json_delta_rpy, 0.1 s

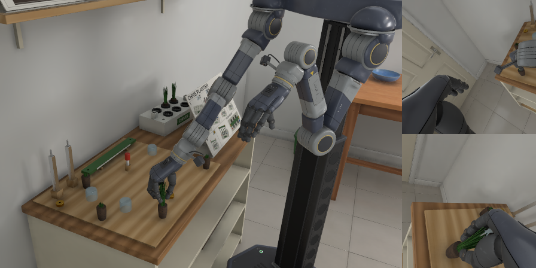R 617 -55 101, 0 0 -100, 97 -23 0, 11, tips 14 32 125, 24 57 127, 6 59 125, -9 40 63, -21 39 56. L 428 146 384, 0 0 -100, -100 0 0, 96, tips 15 12 123, 21 -106 124, 4 -106 125, -13 -107 122, -28 -104 102. Base. Camera 1129 804 835, -54 -71 -45, -81 58 5

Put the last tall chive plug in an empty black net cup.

{"right": {"position": {"x": -2.6, "y": -7.6, "z": 14.4}, "rotation": {"roll": 0.0, "pitch": 0.0, "yaw": -0.4}, "grip": 0.00}}
